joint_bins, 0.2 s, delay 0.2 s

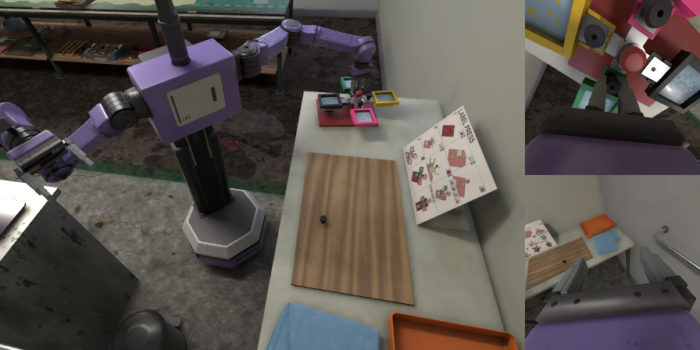R joints -15 61 -109 128 70 96 -32, 401 -413 495, 87 34 -36, 37 -93 3, 94. L joints 92 116 76 69 66 94 -89, 176 778 110, 0 0 -100, -25 -97 0, 24. Torso joints 801. Base. Camera 993 -256 986, -55 31 -77, 55 83 -5

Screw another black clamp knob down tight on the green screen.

128 128 128 128 128 128 128 255 122 127 130 128 133 125 53 38 128 128 128 128
